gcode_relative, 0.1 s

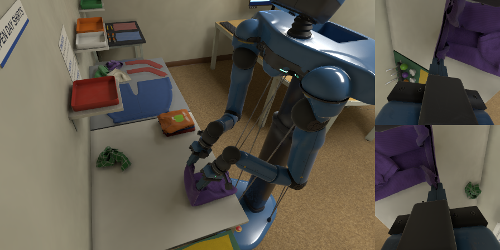R 401 -17 144, 53 5 -85, 85 0 53, 4. L 400 118 144, 53 -5 -85, -85 -2 -53, 4. Base. Camera 651 606 1023, -25 -69 -68, -95 32 3

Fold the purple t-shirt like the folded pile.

T1 G91 G1 X2.1 Y-0.1 Z0.2 A0.0 B0.0 C0.0 S0.0
T2 G91 G1 X1.7 Y-0.2 Z0.3 A0.0 B0.0 C0.0 S0.0
M100 (base) -1.6 0.2 0.0
